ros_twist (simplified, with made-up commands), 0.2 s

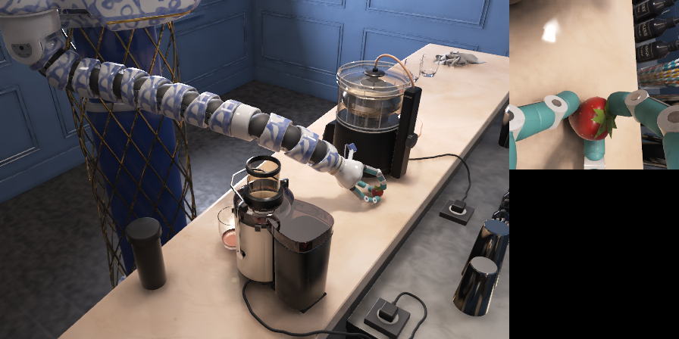R 490 779 29, 5 80 -60, 89 24 40, 28, tips 0 -22 147, 18 10 148, -21 12 147. Camera 1512 320 802, -84 8 -54, 11 99 -2

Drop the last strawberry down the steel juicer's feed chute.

twist: {linear: {x: 0.004, y: -0.001, z: 0.009}, angular: {x: 0.00, y: 0.00, z: 0.00}}
gripper: {position: 0.012}
thumb: {thumb_x: 0.000, thumb_y: 0.033, thumb_z: -0.008}
index: {index_x: -0.003, index_y: -0.005, index_z: -0.003}
middle: {middle_x: 0.035, middle_y: -0.019, middle_z: -0.004}
